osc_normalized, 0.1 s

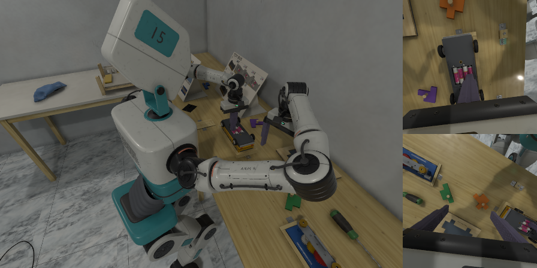R 399 -299 934, 0 0 -100, 0 100 0, 128. L 456 -1 843, 0 0 -100, -95 32 0, 0. Base. Camera -157 -571 1506, 44 62 -65, 79 -61 -5

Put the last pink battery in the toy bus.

[0.000, 0.000, 0.000, 0.000, 0.000, 0.000, -1.00, 0.002, 0.000, 0.019, 0.000, 0.000, 0.000, 1.00, 0.000, 0.000, 0.000]
